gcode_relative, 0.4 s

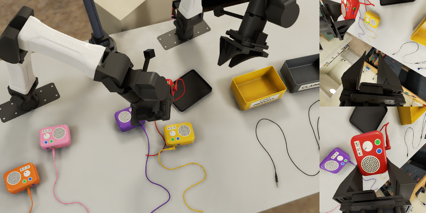R 329 51 140, 21 42 -88, 47 75 47, 65. L 361 231 247, 39 -53 -75, 28 85 -45, 36. Camera 746 -201 1041, -40 23 -89, 49 87 1

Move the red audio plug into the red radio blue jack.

T1 G91 G1 X-14.3 Y37.6 Z-15.9 A-6.4 B11.3 C-8.3 S54.6
T2 G91 G1 X-0.3 Y12.4 Z0.5 A-0.1 B0.0 C1.7 S35.6
